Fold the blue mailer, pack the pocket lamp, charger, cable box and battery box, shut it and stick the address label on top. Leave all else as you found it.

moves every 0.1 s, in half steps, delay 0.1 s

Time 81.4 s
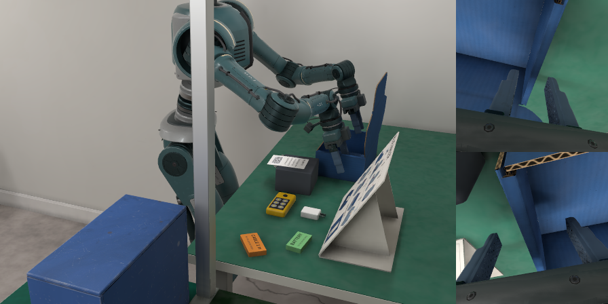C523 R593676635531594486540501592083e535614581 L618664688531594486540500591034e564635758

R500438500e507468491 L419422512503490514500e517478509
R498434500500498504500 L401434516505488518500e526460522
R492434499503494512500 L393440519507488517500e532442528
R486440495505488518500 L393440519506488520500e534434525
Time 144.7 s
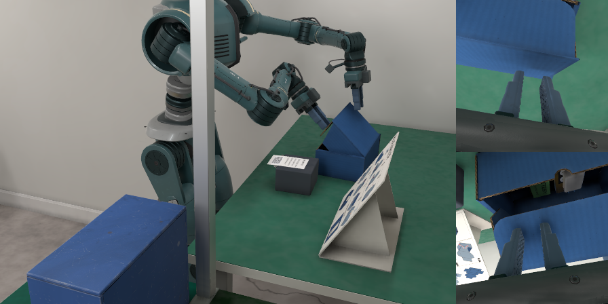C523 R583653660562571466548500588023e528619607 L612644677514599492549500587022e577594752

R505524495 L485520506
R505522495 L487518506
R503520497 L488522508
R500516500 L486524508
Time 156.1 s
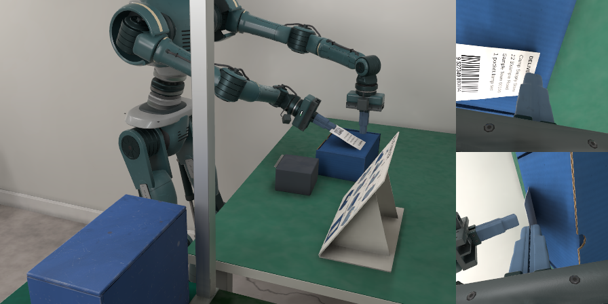C523 R590658665582539459465592517000e503610631 L612658656503600499589497455000e568594719

R504536498 L494542496
R502522499 L500530500
L499522498
L500510500
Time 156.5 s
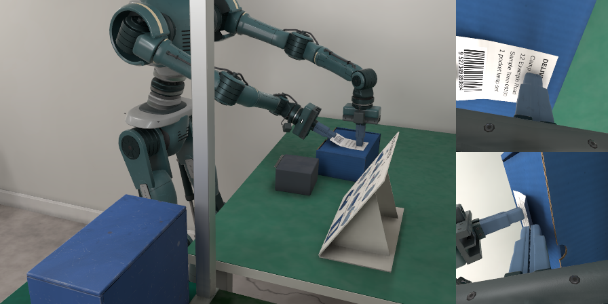C523 R591664665582539459465592517000e502613634 L610666655503600499590497456000e565599716

L500510500
R500502500501500502500
hold
R500500500500500500513
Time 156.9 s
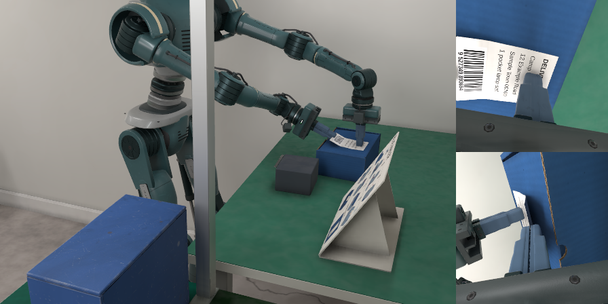C523 R591664665582539459465592518000e502613634 L610666655503600499590497456000e565599716

hold
L500512500
hold
R498502501 L500510500
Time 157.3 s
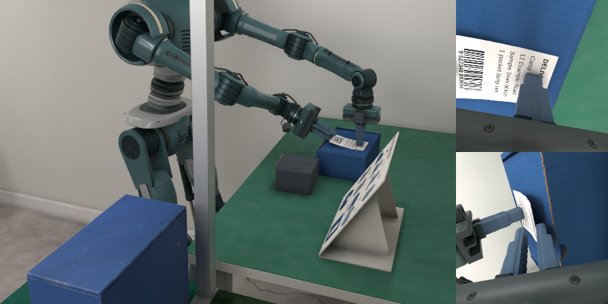C523 R591664665583539459465592517013e502613634 L610666655503600499590497456000e565599715

R476498510 L496500502
R450492516e497496477 L491490504
R430472494 L470488515
R424456468 L452492524e520500564
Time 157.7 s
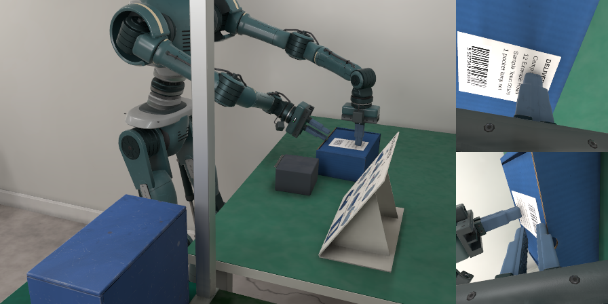C523 R583663667583539459465592518013e502613631 L609665655503600499590497456000e566599717

R432456458 L461510521
R450464462 L480522510
R472478476 L493518504
L498510501
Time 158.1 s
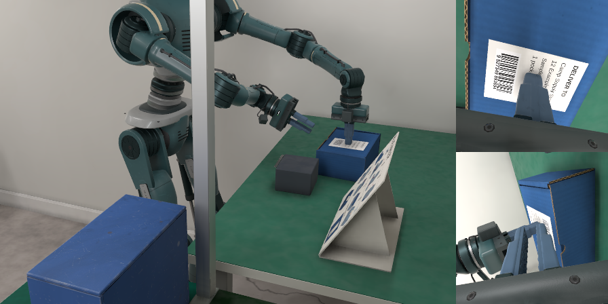C523 R570654659583539459465592518013e498609616 L602667659503600499590496456000e568600727

hold
L496510502
L495498503
L487488506
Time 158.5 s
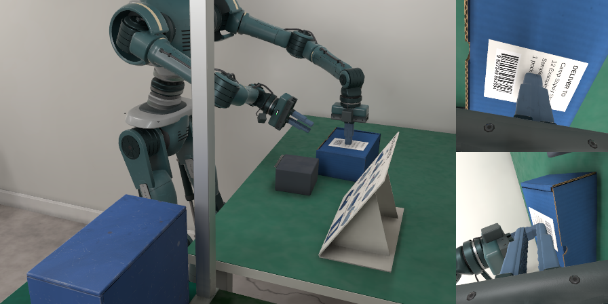C523 R570654659583539459465592518013e498609615 L602667659503600498590496456000e568600727

L468486516
L453494523
L462512519
L482522509
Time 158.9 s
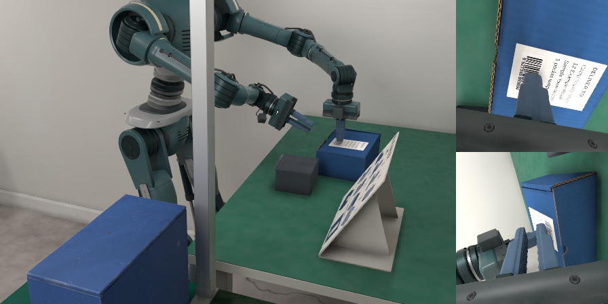C523 R570654659583539459465592517013e498609615 L595665663503600499590497456000e569600733

L495518503
L498510501
hold
hold
hold
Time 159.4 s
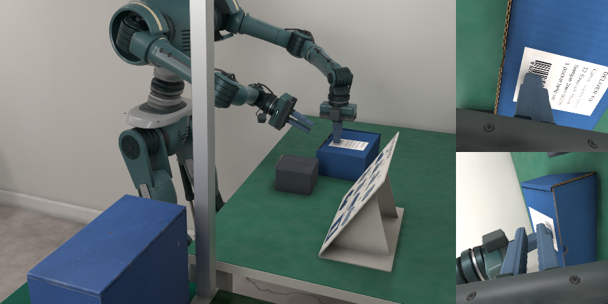C523 R570654659583539459465592517013e498609615 L594667663503600499590496456000e569601735

hold
hold
R502500499
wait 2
R494490492501500502540 L499484503501500502540
R487480482501500502540 L501456506501500502540
R479470475500500500540 L514430524500500500540
R476466474499500498536 L526428547500500500540
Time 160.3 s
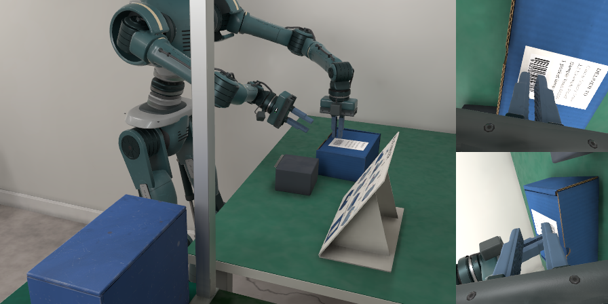C523 R568651656582540459465592518029e497608612 L594661664503600499590497455013e570600736

R476464474 L536432567500500500540e511458564
R476466474 L538440573500500500534
R480472478e491478473 L532452565
R485480483 L524464548
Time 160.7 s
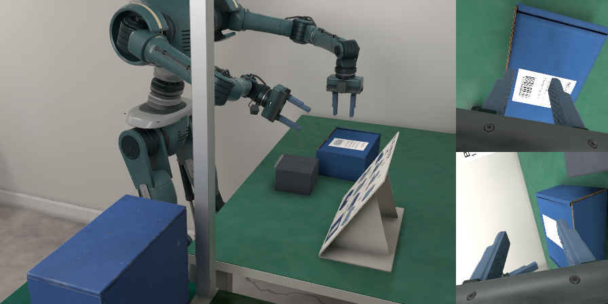C523 R563643651583539459465592518061e494604605 L601647679503600499590497456049e572592748

R491488491 L513480527
hold
hold
hold
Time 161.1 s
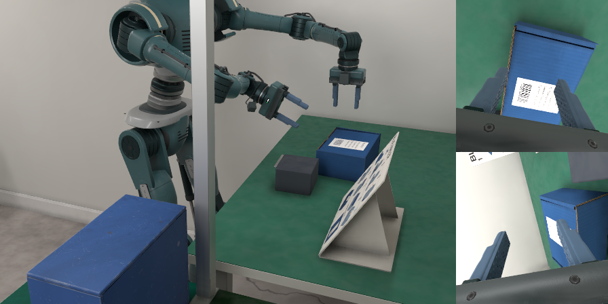C523 R561641649583539459465592518061e493601602 L603643683503600499589497455060e572589754

hold
hold
hold
hold
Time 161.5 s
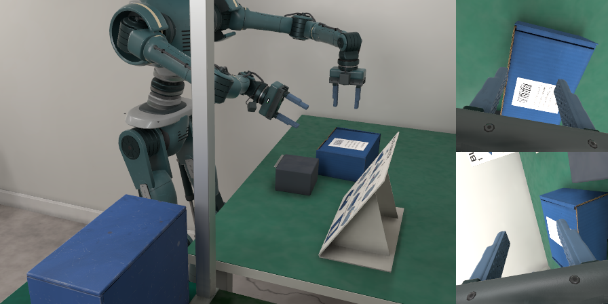C523 R561641649583539459465592517061e493601602 L603643683503600499589497455060e572589754

hold
hold
hold
hold
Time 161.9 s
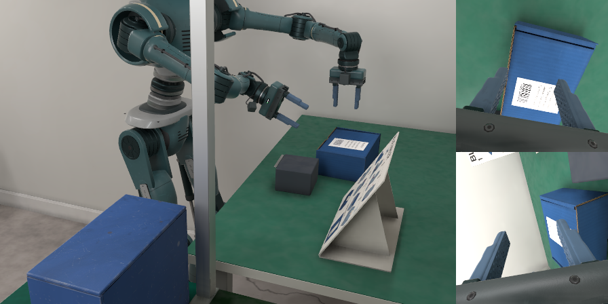C523 R561641649583539459465592517061e493601602 L603643683503600499589497455060e572589754

done
